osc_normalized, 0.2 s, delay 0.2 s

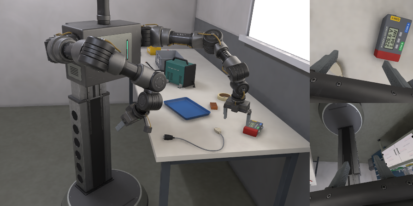R 387 -159 957, -66 -5 -75, 7 -100 0, 60. L 612 418 871, -3 21 -98, 99 15 0, 110. Base. Camera 1207 -852 1538, -62 67 -40, 72 69 4

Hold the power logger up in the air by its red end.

[0.021, -0.001, -0.005, 0.000, 0.006, 0.000, -0.10, 0.019, -0.001, -0.009, 0.000, 0.006, 0.000, -1.00, 0.134, 0.000, 0.017]
